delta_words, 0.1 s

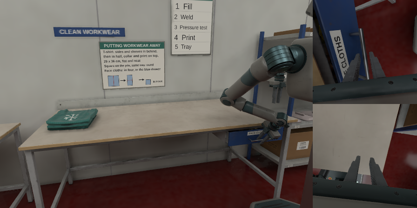R 943 368 1474, -1 100 0, 98 1 21, 29. L 751 615 1292, -12 82 56, 18 57 -80, 28. Base. Camera 1285, 0 24 97, 100 2 0

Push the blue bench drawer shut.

L up 2 near 1 B500500500
